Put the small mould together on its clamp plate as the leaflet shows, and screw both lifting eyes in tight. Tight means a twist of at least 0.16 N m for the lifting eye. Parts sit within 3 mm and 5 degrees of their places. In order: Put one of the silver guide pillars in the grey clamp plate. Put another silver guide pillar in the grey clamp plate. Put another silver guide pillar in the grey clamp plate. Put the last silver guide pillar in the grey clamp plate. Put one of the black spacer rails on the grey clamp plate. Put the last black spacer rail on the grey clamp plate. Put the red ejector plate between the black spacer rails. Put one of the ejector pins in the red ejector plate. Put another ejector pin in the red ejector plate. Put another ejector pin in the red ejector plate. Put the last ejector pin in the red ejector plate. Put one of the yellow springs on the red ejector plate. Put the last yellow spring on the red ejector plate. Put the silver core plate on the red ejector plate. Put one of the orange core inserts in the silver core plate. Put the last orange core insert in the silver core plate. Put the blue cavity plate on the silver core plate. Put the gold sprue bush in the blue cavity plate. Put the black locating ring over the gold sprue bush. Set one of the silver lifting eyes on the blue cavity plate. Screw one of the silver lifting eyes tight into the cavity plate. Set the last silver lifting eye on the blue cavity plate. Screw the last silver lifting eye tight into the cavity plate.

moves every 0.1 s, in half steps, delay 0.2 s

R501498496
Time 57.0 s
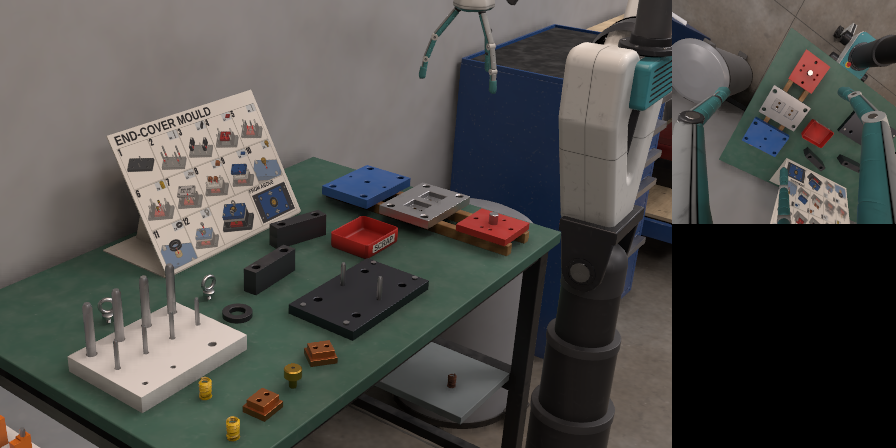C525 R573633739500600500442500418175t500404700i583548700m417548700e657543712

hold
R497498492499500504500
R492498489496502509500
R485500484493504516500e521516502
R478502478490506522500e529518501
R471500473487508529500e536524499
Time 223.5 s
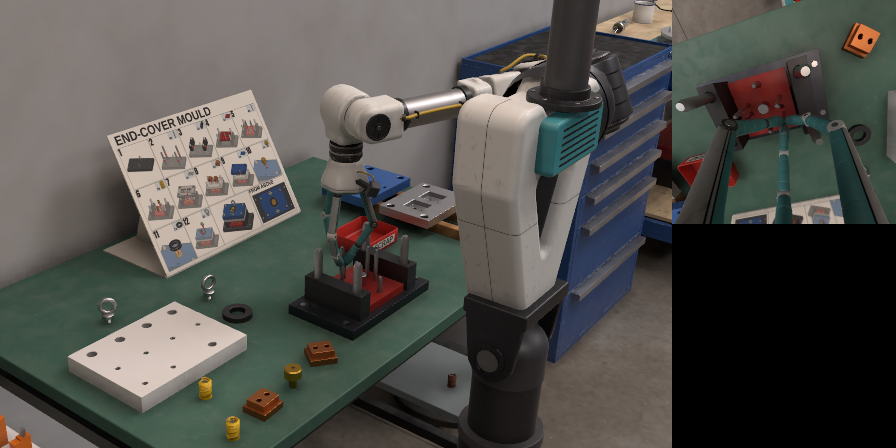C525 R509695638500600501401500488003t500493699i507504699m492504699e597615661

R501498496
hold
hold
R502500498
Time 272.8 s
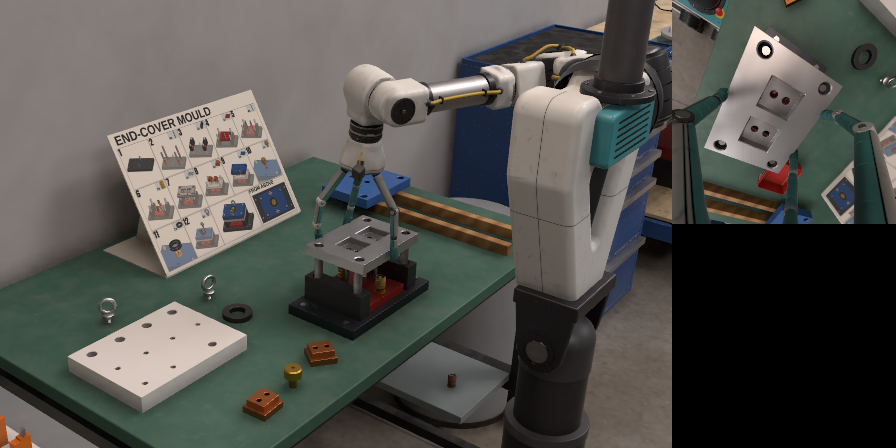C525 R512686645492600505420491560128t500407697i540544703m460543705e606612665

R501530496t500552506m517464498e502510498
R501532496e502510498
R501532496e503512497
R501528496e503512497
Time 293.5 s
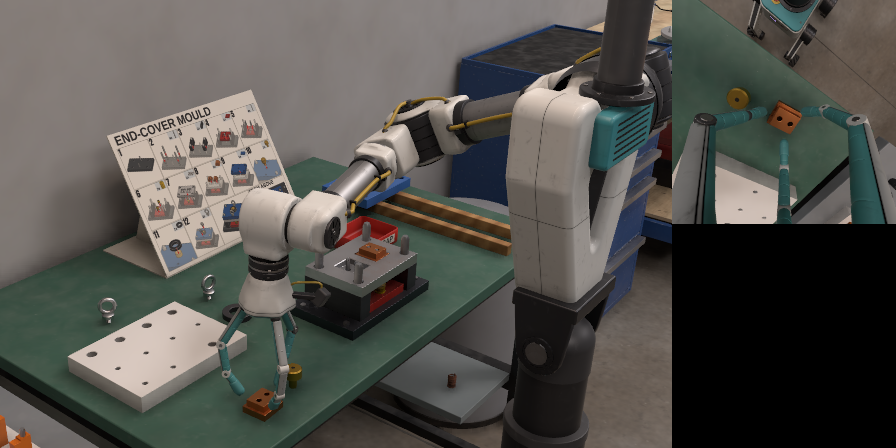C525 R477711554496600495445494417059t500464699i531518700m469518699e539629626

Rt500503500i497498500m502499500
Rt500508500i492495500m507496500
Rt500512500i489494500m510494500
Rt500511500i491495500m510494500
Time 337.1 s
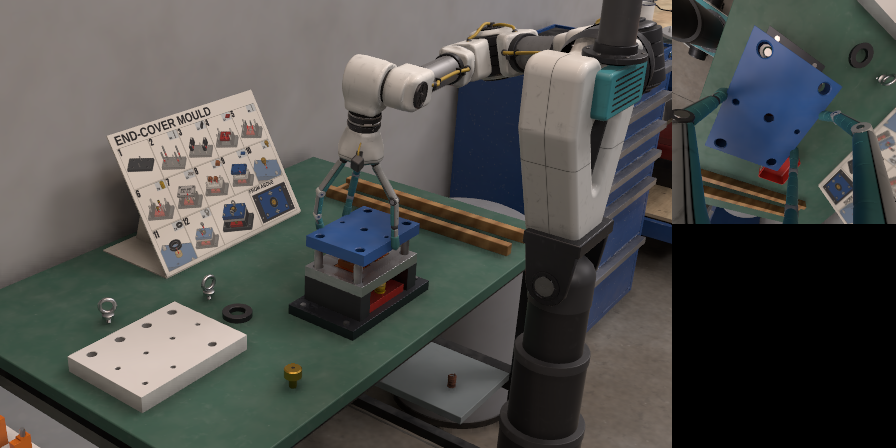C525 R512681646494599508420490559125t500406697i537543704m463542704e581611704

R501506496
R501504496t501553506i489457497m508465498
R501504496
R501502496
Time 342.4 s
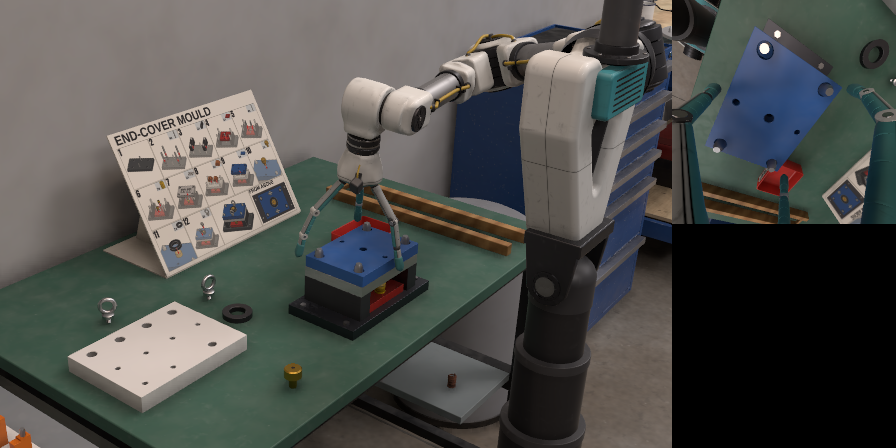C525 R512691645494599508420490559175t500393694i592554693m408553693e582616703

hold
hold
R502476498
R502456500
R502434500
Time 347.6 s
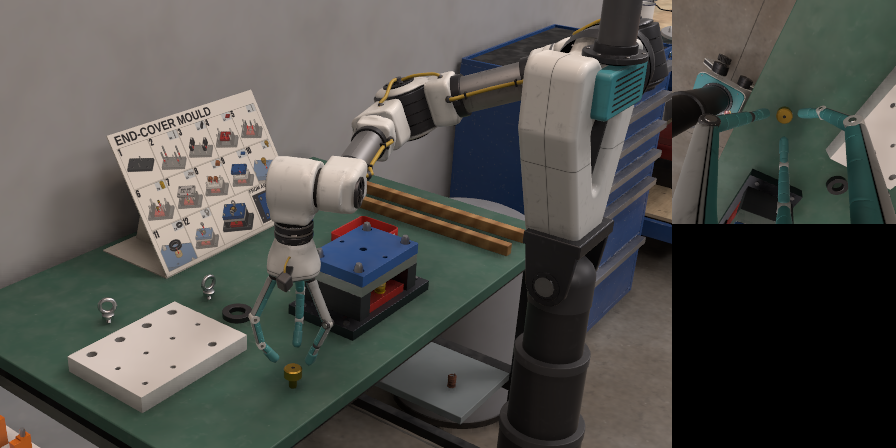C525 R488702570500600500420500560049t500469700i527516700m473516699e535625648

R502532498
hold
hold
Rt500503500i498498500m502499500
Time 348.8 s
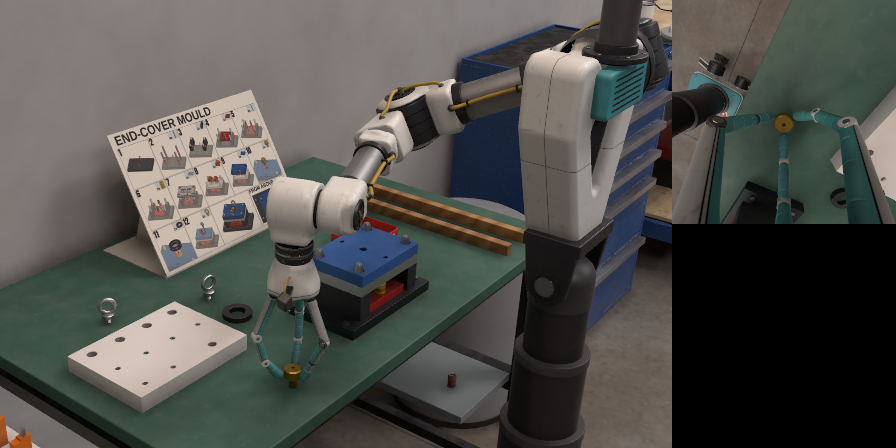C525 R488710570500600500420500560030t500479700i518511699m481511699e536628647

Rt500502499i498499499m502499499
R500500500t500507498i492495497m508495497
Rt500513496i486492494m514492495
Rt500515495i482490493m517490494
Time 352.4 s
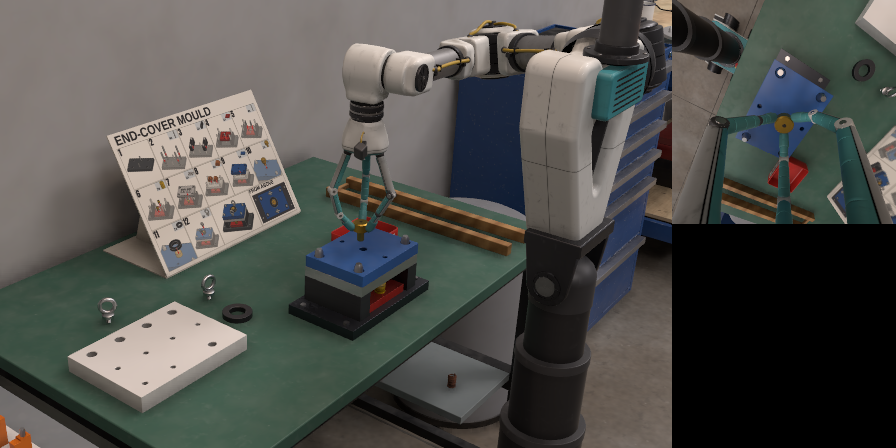C525 R517678641500600500420500560024t500482699i515509699m483510699e583612705

hold
hold
hold
R503502495
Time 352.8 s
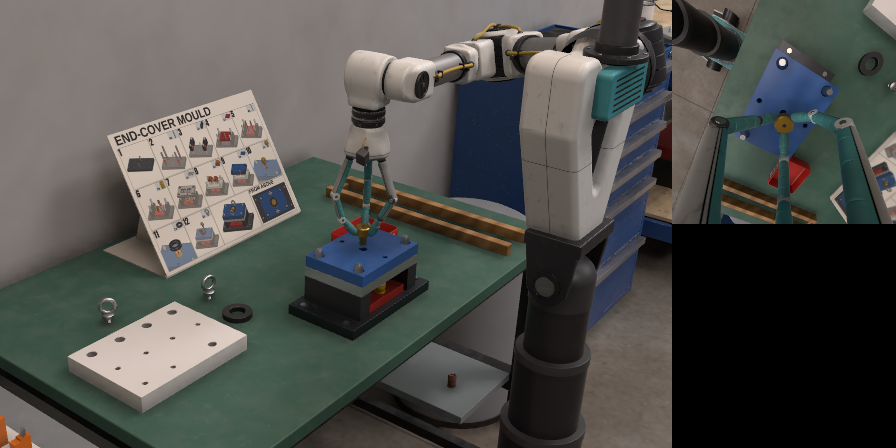C525 R517680642500600500420500560024t500482699i515509699m483510699e583612705

R505504493
R505504493
hold
hold
hold
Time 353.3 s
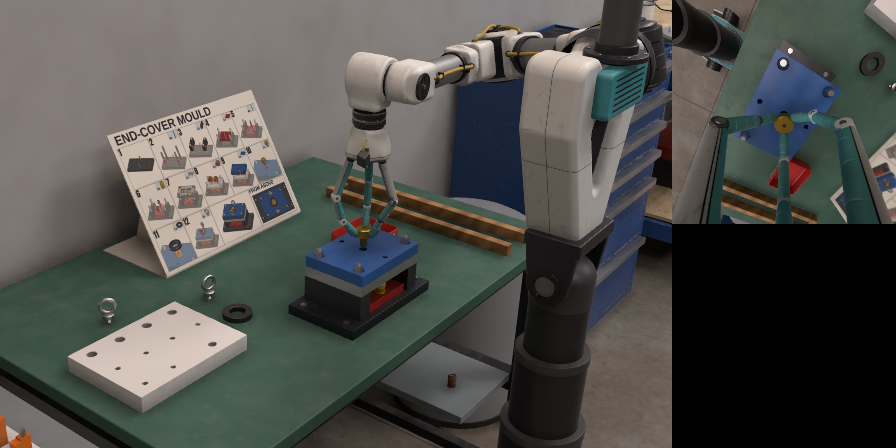C525 R517680642500600500420500560024t500482699i515509699m483510699e583613705

hold
hold
R499498496
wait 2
R501500496
R501504496t500512497
R501508496
R502510498
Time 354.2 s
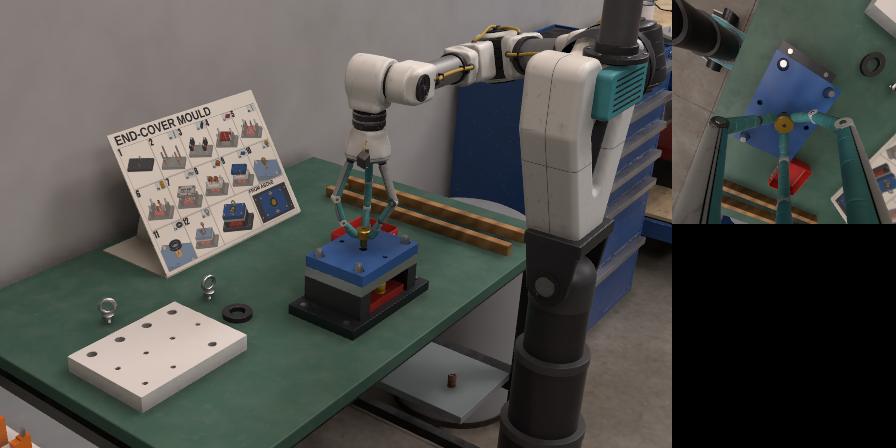C525 R517681642500600500420500560024t500482699i515509699m483510699e583613704

R502512498
R500512498
R501512496
R501510496
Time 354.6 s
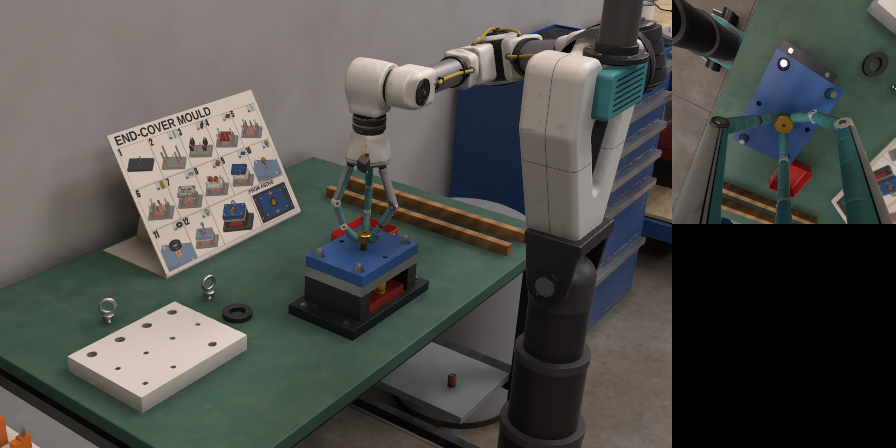C525 R517683642500600500420500560024t500482699i515509699m483509699e584614704

R501510496
R502512498
R502512498
R502512498
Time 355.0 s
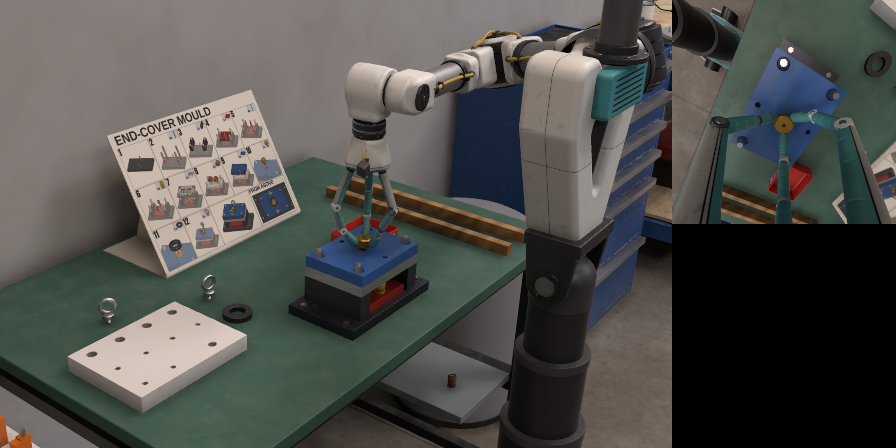C525 R517685642500600500420500560024t500482699i515509699m483509699e584616704

R501510496
hold
hold
R502498498
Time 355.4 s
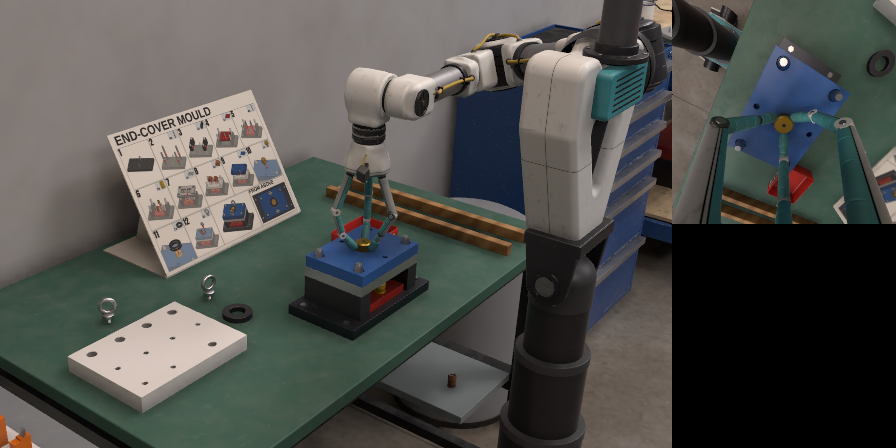C525 R517687642500600500420500560024t500482699i515509699m483509699e584617704

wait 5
Rt500507498i492495497m509495497
Rt500501500i500500501m500500501
Rt500499500i501500500m499500500
Rt500498500i501500500m499500500
Rt500498500i501501499m498500499
Rt500497500i502501500m498501500
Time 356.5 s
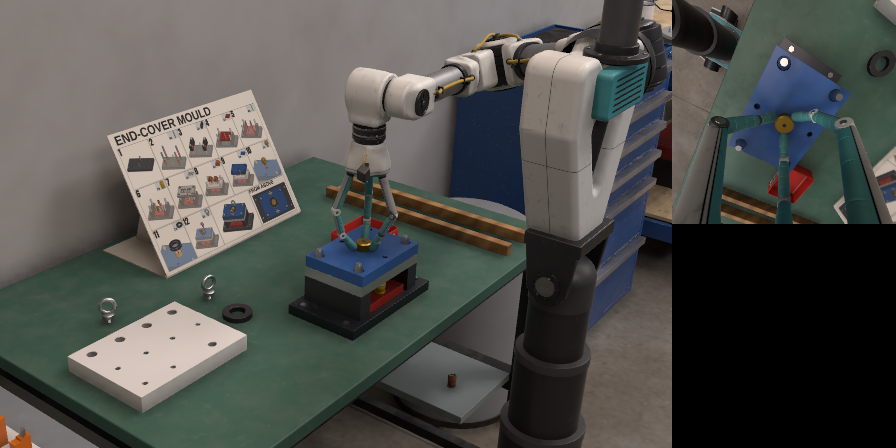C525 R517687642500600500420500560029t500479699i518510700m481511699e584616704

Rt500492500i508504500m493504500
Rt500492500i507504500m494504500
hold
Rm499501500
hold
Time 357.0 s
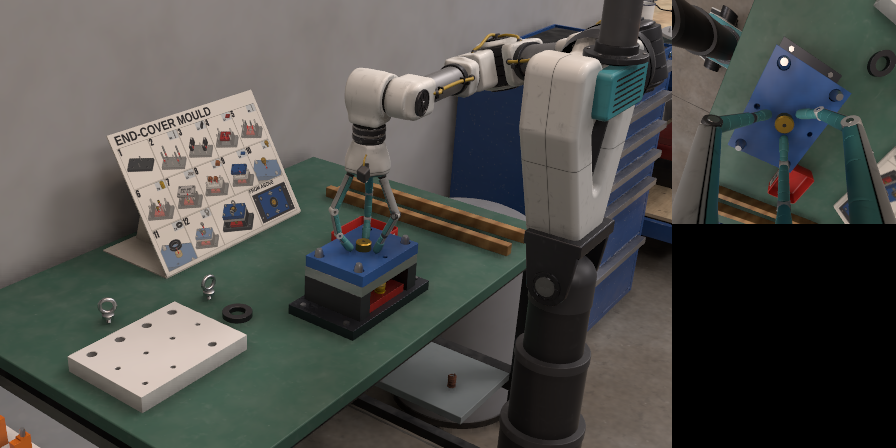C525 R517687642500600500420500560046t500471700i525515699m474515699e584617704

hold
R493474495t500494500i505503500m495503500
R482454492t500489500i510506500m490506500
R449446481t500487500i512507500m488507500
R416456471
R388472463
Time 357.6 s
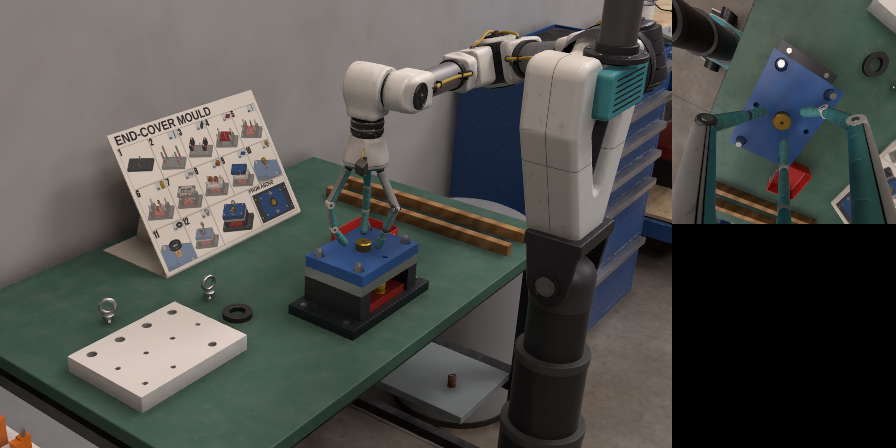C525 R515682641500600500420500560067t500460700i535520700m465520699e581614703

R376486459
R372494458
R372496458500502502500
R372498458e410488428
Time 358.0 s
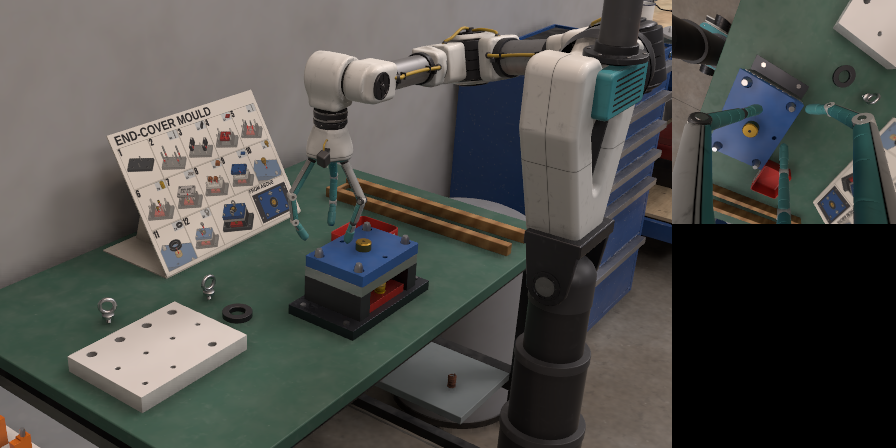C525 R495679635501600500420500561075t500456700i538522699m462522699e564612694

R372498458
R375502460
R379510461
R401542468
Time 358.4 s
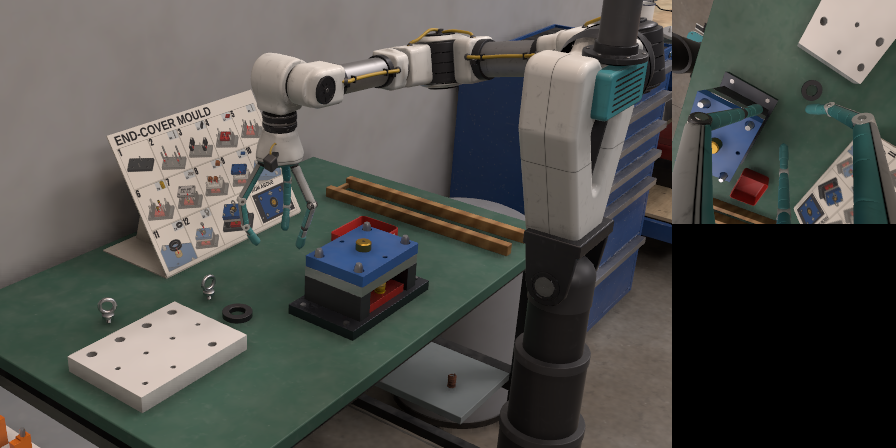C525 R474679629501600500421501561075t500456700i538522699m462522699e549610680

R429578477
R462608486e482546455
R484620493
R497610497
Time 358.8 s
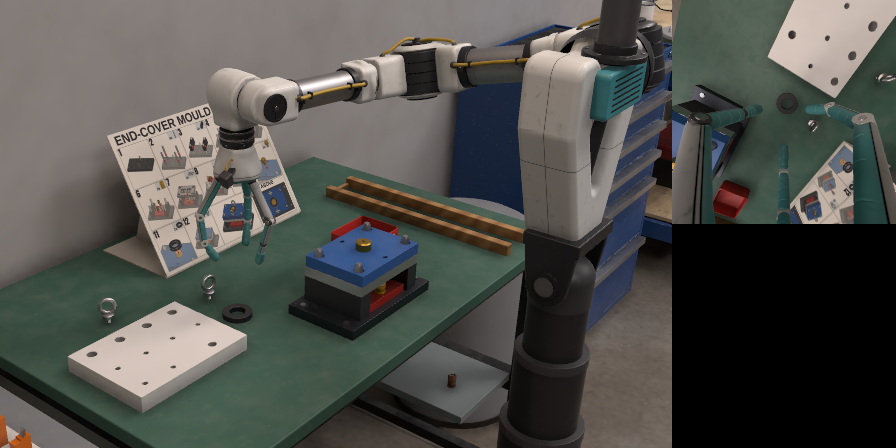C525 R460689624501600500421501561075t500456700i538522699m462522699e541614668

R502592498
R502558498
R502530498
hold
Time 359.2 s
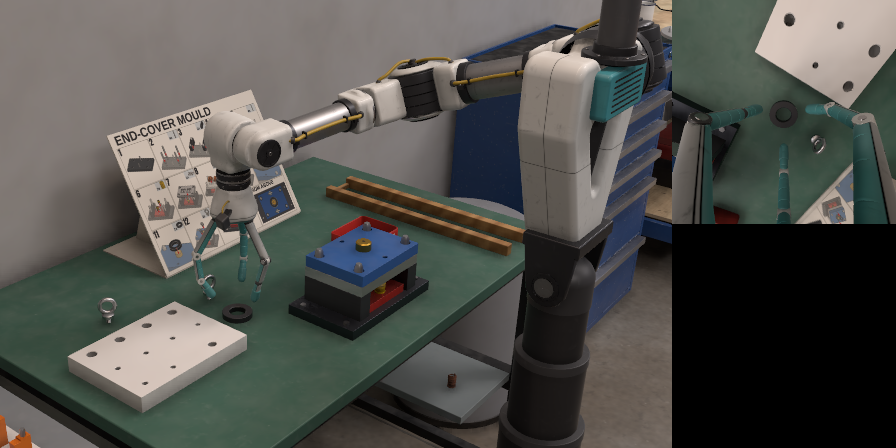C525 R459706624500600500421500561075t500456700i538522699m462522699e541622665

hold
hold
hold
R502516502
R503532505
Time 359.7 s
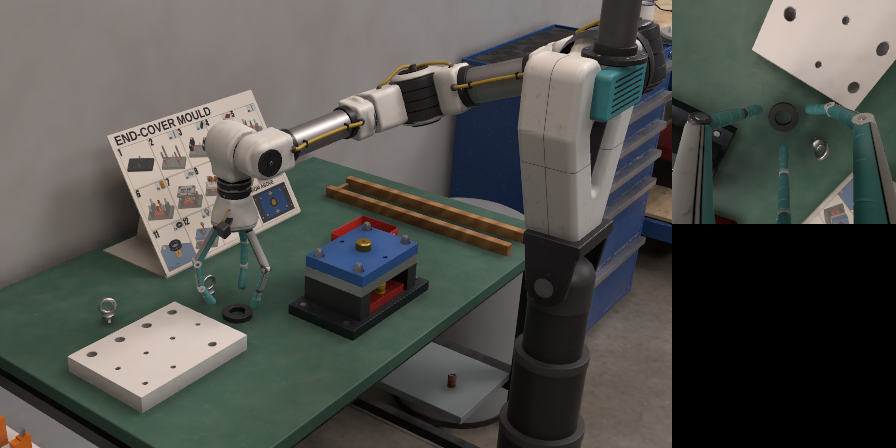C525 R459707624499600500421500561075t500456700i538522699m462522699e542622665

R503546505502500498500
R502546502
R502532498
hold
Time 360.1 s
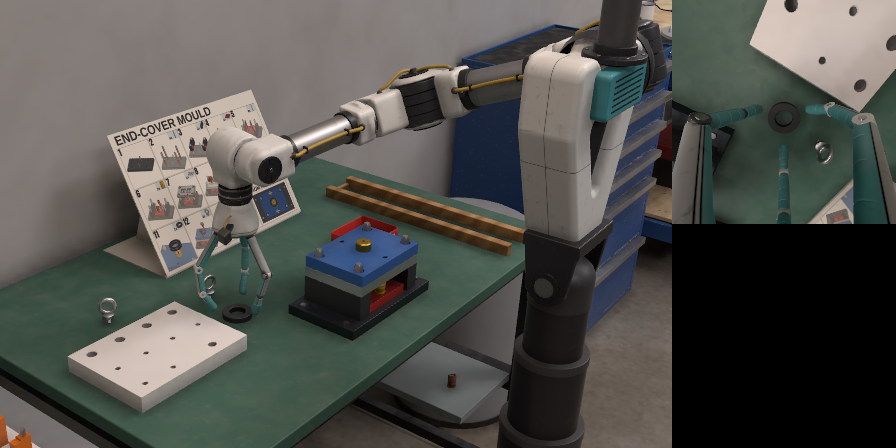C525 R460712625500600500421500561075t500456700i538522699m462522699e542625663

hold
Rt500503500i498499500m502499500
R500500498t500505500i496498500m504498500
Rt500505500
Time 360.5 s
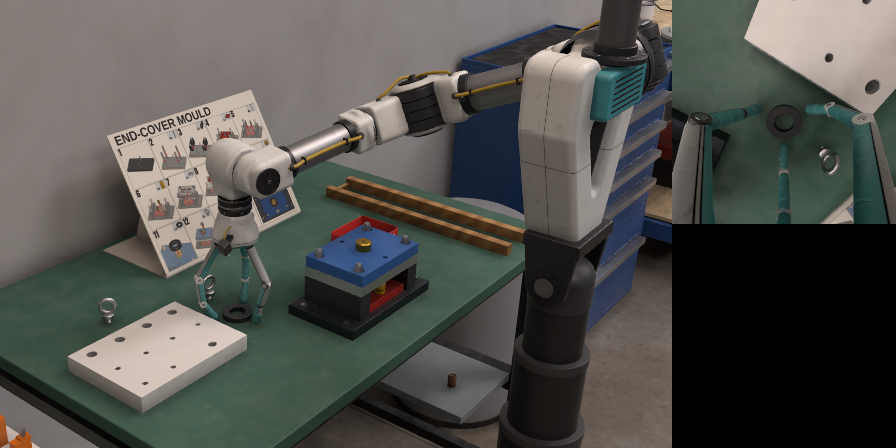C525 R460715625500600500421500561075t500456700i538522699m462522699e542627663

Rt500505500i496498500m504498500
Rt500505500i496498500m504498500
Rt500505500i496498500m504498500
R502500498t500505500i496498500m504497500
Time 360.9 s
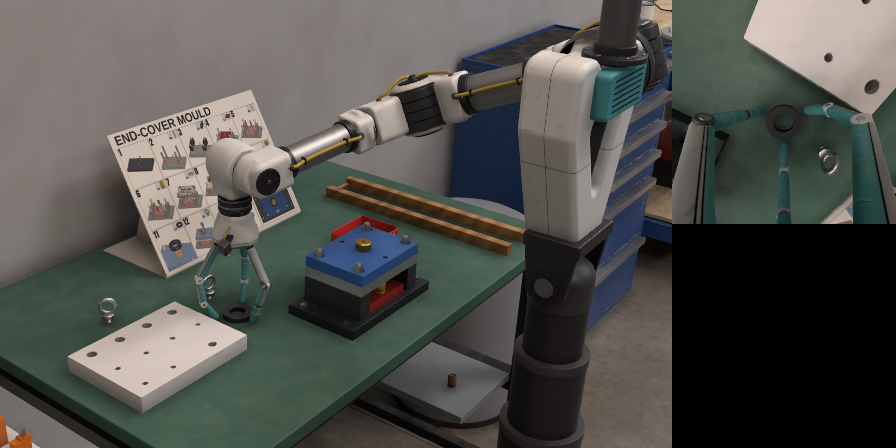C525 R460716625500600500421500561065t500463700i536520699m466520699e542627662

Rt500505500i496498500m504497500
Rt500505500i496498500m504497500
Rt500505500i496498500m504498500
Rt500501500i496497500m500501500
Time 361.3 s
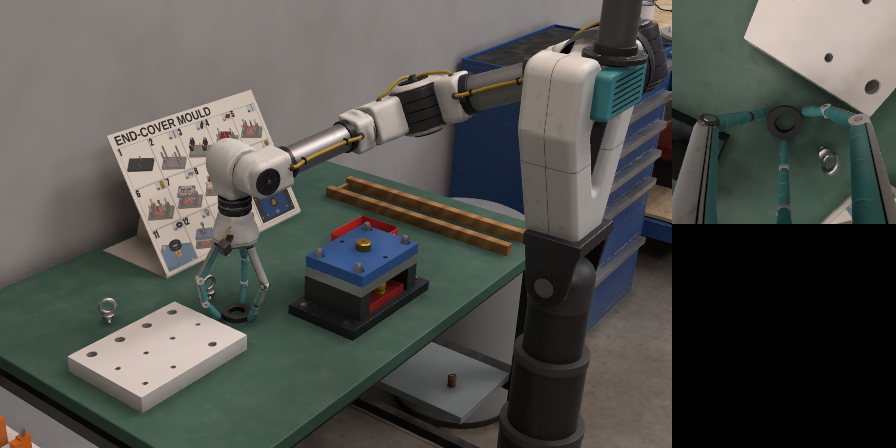C525 R460716625500600500421500561055t500469700i532519699m471517699e542627662

Rt500504499m504498499
Rt500509498i490494498m511493497
Rt500514496i483490496m518489495
Rt500514496i482490495m518489495
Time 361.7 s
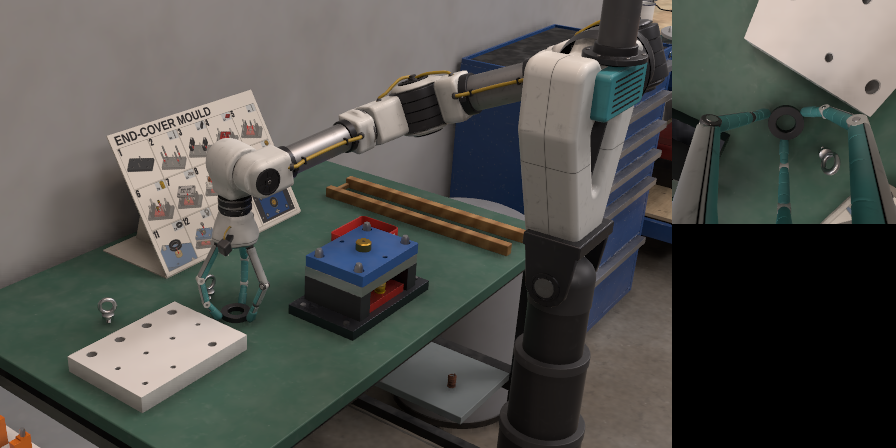C525 R460715625500600500421500561052t500470700i531518699m472517699e542627662

hold
Rt500512497i482490496
Ri482491496
hold
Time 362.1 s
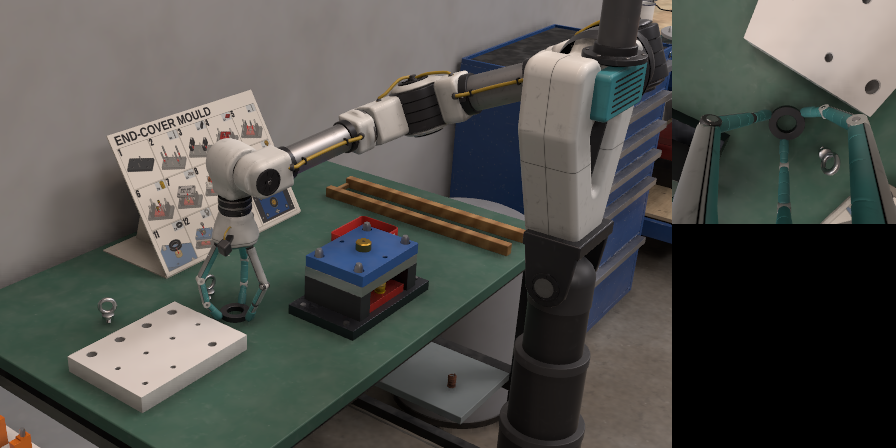C525 R460716625500600500421500561050t500472699i530517699m473516699e542627663

hold
R502488498
R502476498
R500456498e499474513
R500436498e495464515
R500408498e495452522
R500386498e495446524
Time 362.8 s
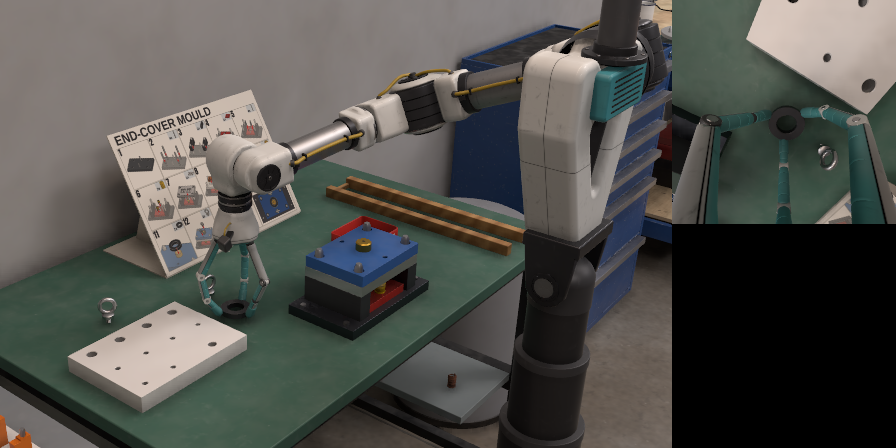C525 R460712625500600501421500561050t500472699i530518699m472516699e542624664

R502370498e495440524
R510368498e497438525
R538384506m519490495
R569410518
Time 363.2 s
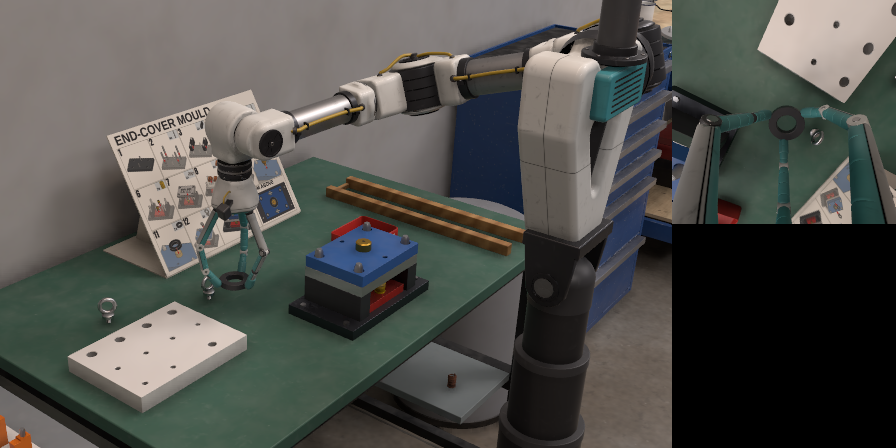C525 R460696626500600501421500561050t500472699i530518699m472516699e541617668

R602446527
R620472533
R630490533
R632496534e592510582
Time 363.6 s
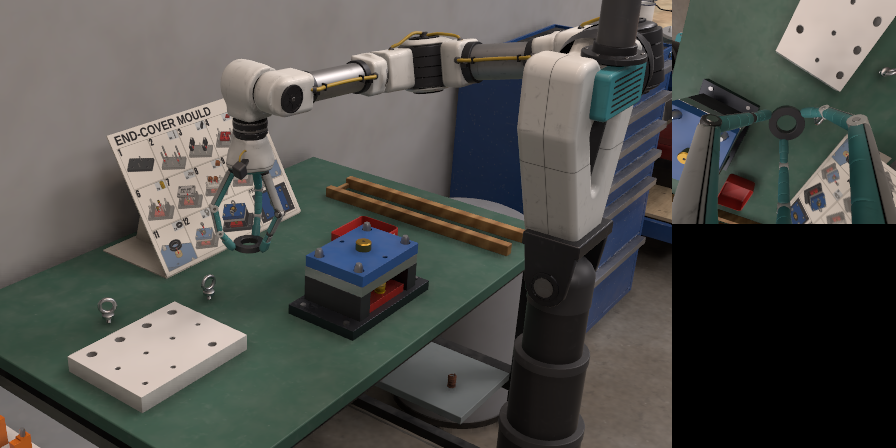C525 R469680628500600501421499561050t500472699i530518699m473516699e546610677

R632498534e597504579
R632500534e600500574
R632500532i481491496m519491495
R627502529
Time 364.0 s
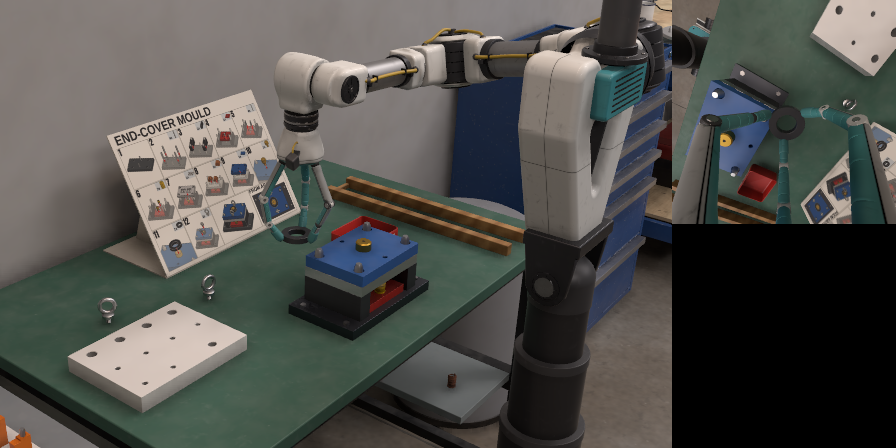C525 R493679635499600501421499561050t500473699i530518699m473516699e566612695

R608512525
R582520519
R547518510500500498500
R523510503
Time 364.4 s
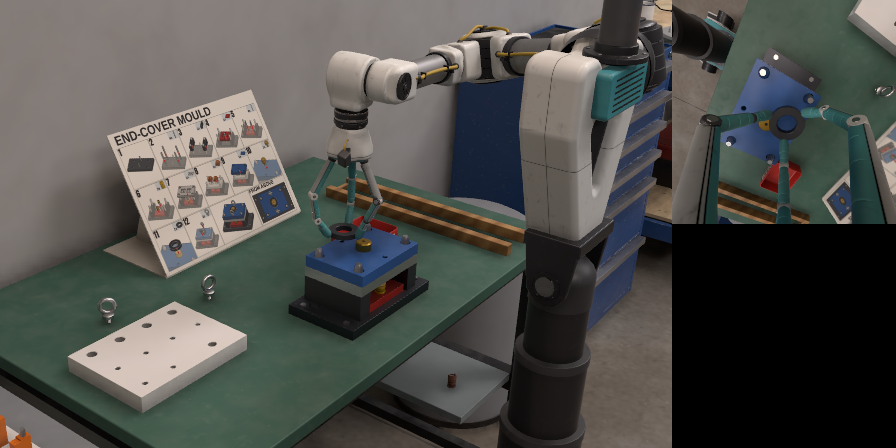C525 R513680641499600501421499561050t500473699i530519699m473516699e581613703

Rt500511498i481490495m520492495
R502500498
hold
hold
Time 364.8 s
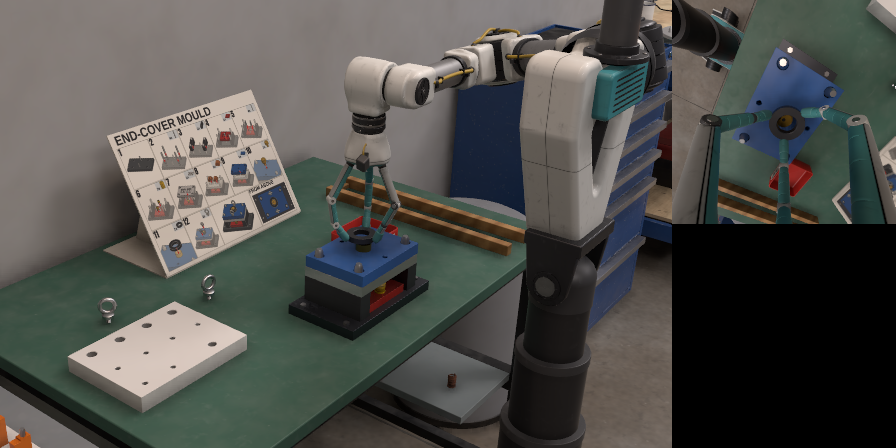C525 R517682642500600500421500561050t500473699i530518699m473516699e583614704

R503502495
R507506492
R507506492
hold
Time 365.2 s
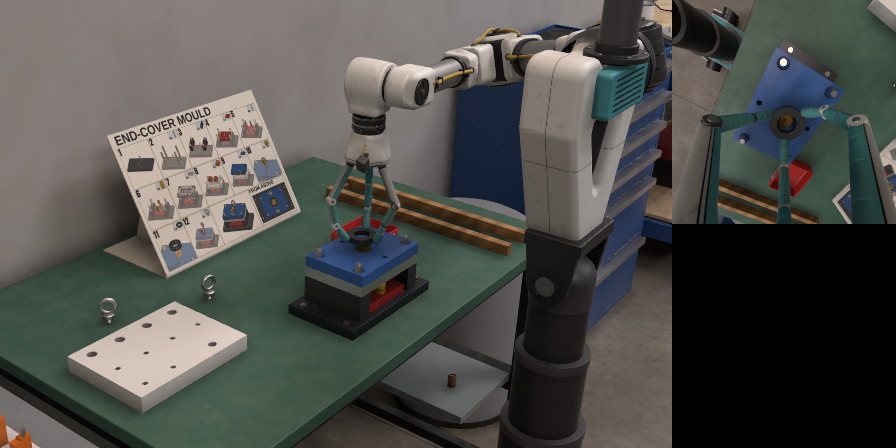C525 R518683642500600500421500561050t500473699i530518699m473516699e584614704

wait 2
R501500496
R502506498
R502510498
R500512498
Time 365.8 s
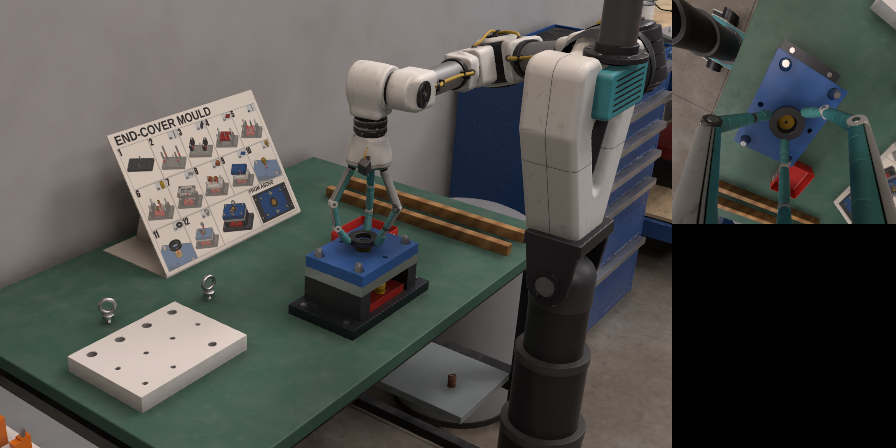C525 R518684641500600500421500561050t500473699i530518699m473516699e584615704

R499512496
R499512496
R501512496
R502512498
